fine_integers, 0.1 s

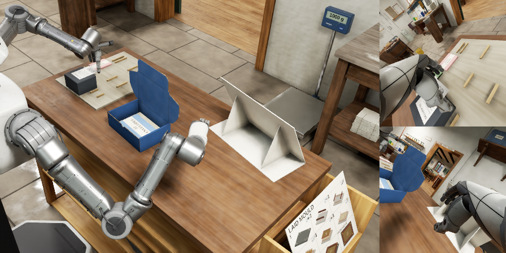R 562 -511 190, 47 29 -84, 71 44 55, 64, tips 12 11 134, 25 91 136, 6 91 136, -12 91 131. L 671 275 122, 6 -3 -100, -44 -90 0, 93, tips 10 4 133, 25 -106 136, 7 -105 135, -11 -106 131. Base. Camera -332 -1278 1189, 58 52 -63, 70 -72 5
56204,-51142,19009,13400,24229,7264,6406,1205,1073,13402,2467,9110,13552,604,9089,13561,-1159,9121,13096,67073,27515,12236,30474,-7013,952,9286,977,360,13343,2478,-10555,13585,656,-10537,13532,-1098,-10626,13135,0,0,0

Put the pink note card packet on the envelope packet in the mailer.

56191,-51102,19025,13396,24235,7264,6412,1182,1060,13399,2466,9037,13550,602,9105,13564,-1156,9136,13097,71203,33025,11862,31064,-4486,1049,9331,999,369,13340,2472,-10550,13587,658,-10511,13531,-1101,-10609,13137,-3,12,1
